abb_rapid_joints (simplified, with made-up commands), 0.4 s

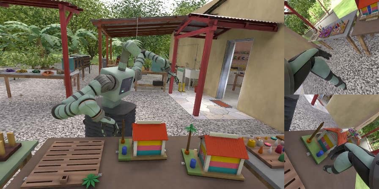R joints -21 53 54 117 135 -110 -11, 293 -478 867, 0 1 -100, 71 71 1, 28, tips 12 19 105, 20 60 105, 5 59 105. L joints 41 137 -24 129 119 -45 49, 435 353 1019, 0 0 -100, -100 0 0, 81, tips 13 10 103, 18 -89 104, 3 -90 105. Torso joints 157. Base. Camera 679 -1042 1280, -35 90 -27, 92 38 6
T_ROB_R: MoveAbsJ [-20.9,53.4,54.0,117.5,135.3,-109.8,-11.1], v10, fine, tool0;
T_ROB_R: g_MoveTo 27.6;
T_ROB_R: Set_thumb [12.5,19.2,104.8];
T_ROB_R: Set_index [20.3,59.6,105.5];
T_ROB_R: Set_middle [5.1,59.3,105.1];
T_ROB_L: MoveAbsJ [40.5,137.0,-23.8,129.4,119.0,-45.1,49.4], v10, fine, tool0;
T_ROB_L: g_MoveTo 80.6;
T_ROB_L: Set_thumb [12.7,10.3,103.3];
T_ROB_L: Set_index [17.8,-89.0,104.3];
T_ROB_L: Set_middle [3.4,-89.5,105.2];
Set_torso [156.9];
Set_base [0.0,0.0,0.0];

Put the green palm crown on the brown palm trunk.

T_ROB_R: MoveAbsJ [-16.0,51.1,54.0,100.5,127.1,-110.2,-17.7], v300, fine, tool0;
T_ROB_R: Set_thumb [12.4,19.3,104.8];
T_ROB_R: Set_index [20.3,59.7,105.4];
T_ROB_R: Set_middle [5.0,58.8,105.2];
T_ROB_L: MoveAbsJ [40.6,137.0,-23.8,129.4,119.0,-45.1,49.4], v10, fine, tool0;
